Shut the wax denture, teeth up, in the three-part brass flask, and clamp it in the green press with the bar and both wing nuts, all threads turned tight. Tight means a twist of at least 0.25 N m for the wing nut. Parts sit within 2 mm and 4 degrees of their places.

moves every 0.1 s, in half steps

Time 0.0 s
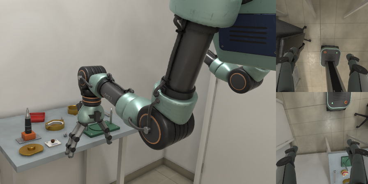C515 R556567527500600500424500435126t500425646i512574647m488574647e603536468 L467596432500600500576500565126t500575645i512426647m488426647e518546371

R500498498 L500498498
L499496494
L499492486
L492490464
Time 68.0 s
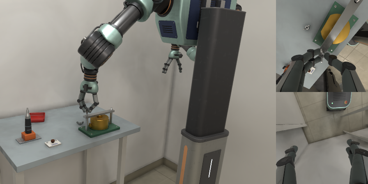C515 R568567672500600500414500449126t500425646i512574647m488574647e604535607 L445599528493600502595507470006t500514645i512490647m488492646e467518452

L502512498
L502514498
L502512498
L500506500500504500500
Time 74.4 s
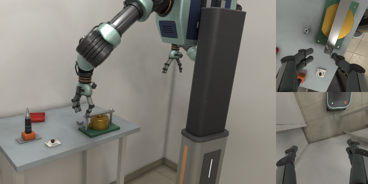C515 R568567672500600500414500449126t500425646i512574647m488574647e604535607 L439602528494600504584507446049t500535646i512469647m488469646e465518453

L466500508500494500500
L475498524500496500500t500498500
L488498532500496500500t500495500
L504498535500494500500t500494499
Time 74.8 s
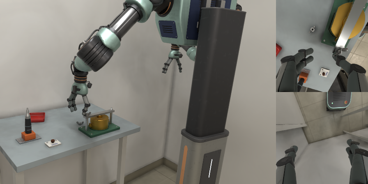C515 R568567672500600500414500449126t500425646i512574647m488574647e604535607 L433602531494600503585507448049t500535646i512469647m488469646e465522458

L522498537502494500500t500494499
L539498530502492500500t500496499
L546496513502492500500
L544498492500492500500
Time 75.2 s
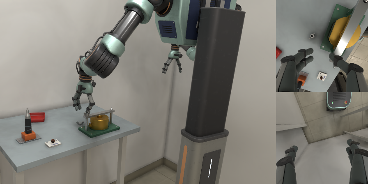C515 R568568673500600500414500449126t500425646i512574647m488574647e604535607 L440602536494600504587507452041t500527644i512469647m488469646e470529461

L536500472500492500500t500503501
L525502466t500505501
L512502468500496500500t500506501
L506502479t500505501
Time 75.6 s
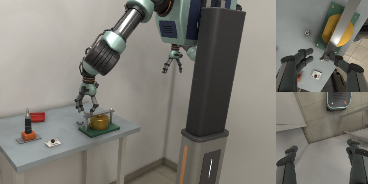C515 R568567672500600500414500449126t500425646i512574647m488574647e604536607 L443602531494600503589507456044t500530645i512469647m488469646e471525456

Lt500505501
hold
L502498498t500501500
hold
Lt500499500
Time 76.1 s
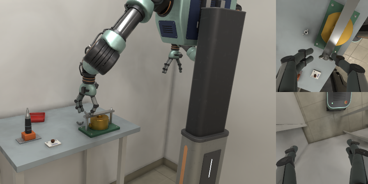C515 R568567673500600500414500449126t500425646i512574647m488574647e604535607 L443602531494600503589507456047t500534646i512469647m488469646e471524455

L501498496t500498500
hold
hold
L500500498t500498499
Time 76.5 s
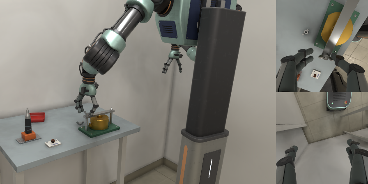C515 R568567673500600500414500449126t500425646i512574647m488574647e604535607 L443602530494600503589507456046t500533646i512469647m488469646e470524455

hold
hold
L505500495500500498500t500499500i500509500m500508500
L509502494498500498500t500500501i500513500m500512500
